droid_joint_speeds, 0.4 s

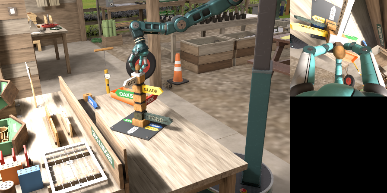R joints -29 60 37 26 -111 57, 571 305 380, 21 -1 -98, 90 -39 20, 34, tips 0 -26 152, 21 12 152, -22 13 152. Torso joints 825. Base. Camera -121 1880 892, 36 -86 -38, -93 -37 -5

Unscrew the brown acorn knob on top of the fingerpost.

[-0.05, -0.25, 0.54, 0.05, 0.63, 1.85, 0.68, 0.000, -0.016, 0.001, 0.017, 0.010, 0.001, -0.009, 0.003, 0.000, 0.000, 0.000, 0.000, 0.000]
